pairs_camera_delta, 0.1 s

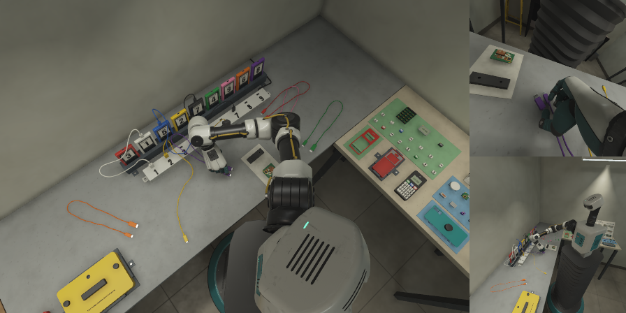R -45 36 1186, 18 30 94, 37 86 -35, 11, tips 18 29 107, 17 65 108, 7 43 74, -10 40 66, -21 39 59. Base. Camera 1143, 1 -38 -93

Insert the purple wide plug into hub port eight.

position x=+10 y=+9 z=+12 rotation rx=-0.1 ry=+0.5 rz=+1.2 grip=+1 thumb thumb_x=+0 thumb_y=-1 thumb_z=+0 index index_x=+0 index_y=+0 index_z=+0 middle middle_x=+0 middle_y=+0 middle_z=+0 ring ring_x=+0 ring_y=+0 ring_z=+0 little little_x=+0 little_y=+0 little_z=-1 | base forward=+0 left=+0 turn_left=+0.0
